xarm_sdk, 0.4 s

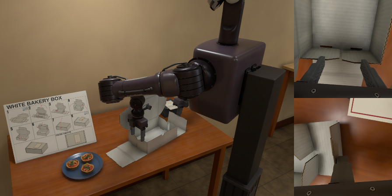R 413 -272 69, 2 22 -97, -9 -97 -22, 0. L 437 77 86, -1 -1 -100, -99 11 0, 69. Base. Camera -337 901 876, 59 -68 -44, -75 -66 2
right.set_servo_cartesian([413.1, -272.2, 69.5, -167.1, 0.1, -5.5])
right.set_gripper_position(0)
left.set_servo_cartesian([437.0, 77.3, 85.6, 179.8, -0.5, -96.1])
left.set_gripper_position(536)
base.move(0.0, 0.0, 0.0)

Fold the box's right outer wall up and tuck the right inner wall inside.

right.set_servo_cartesian([413.7, -262.1, 44.6, -169.0, 0.1, -5.4])
left.set_servo_cartesian([435.7, 77.4, 76.3, 179.8, -0.4, -95.8])
left.set_gripper_position(541)
base.move(0.0, 0.1, 0.0)
